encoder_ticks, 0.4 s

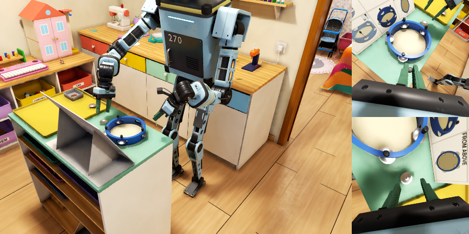R joints 55 27 -55 85 41 -76 -45, 551 -161 848, 33 11 -94, 94 -2 33, 52. L joints 25 7 -4 105 43 -94 -49, 469 147 898, 28 -58 -76, -90 -43 -1, 11. Torso joints 505. Base. Camera 1280 901 1608, -66 -52 -54, -63 78 3
2675,2353,1418,3012,2509,1185,1535,52,2337,2133,2006,3238,2532,979,1493,11,505,0,0,2048

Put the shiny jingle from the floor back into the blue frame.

2679,2274,1499,2925,2501,1043,1858,52,2337,2133,2006,3238,2533,979,1492,0,505,0,0,2048
